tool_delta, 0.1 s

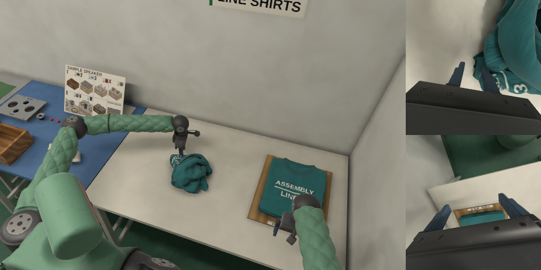R 321 1035 491, 0 100 0, -94 0 33, 110. L -115 1235 1084, 0 100 1, -17 1 -99, 39. Base. Camera 2059, 0 72 70, 100 0 0

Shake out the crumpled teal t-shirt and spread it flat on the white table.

R500500500500500500500 L500505509
